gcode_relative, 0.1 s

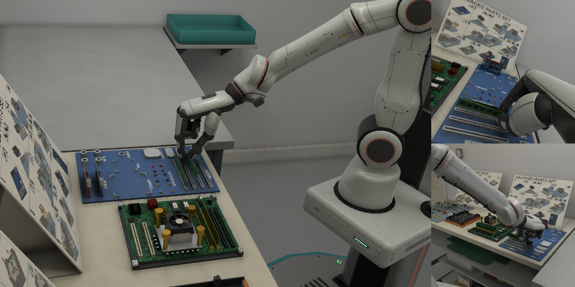R 464 -299 46, 28 8 -96, 82 -53 20, 0, tips 19 60 175, 24 77 178, 9 64 89, -14 61 79, -31 59 72. Base. Camera 1209 690 791, -56 -66 -49, -80 60 11

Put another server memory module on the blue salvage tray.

G91 G1 X0.5 Y0.1 Z-1.2 A0.0 B0.0 C0.0 S0.3
